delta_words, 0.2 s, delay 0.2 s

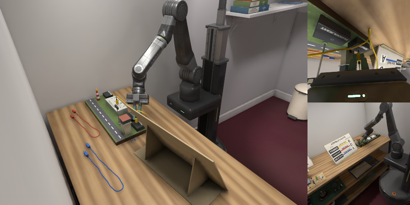R -113 614 867, -8 72 -69, 99 0 -12, 11. Base. Camera 690, -2 52 85, 100 4 0

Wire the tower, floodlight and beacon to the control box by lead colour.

R down 11 away 1 tipaway 0 close 11 B500500500
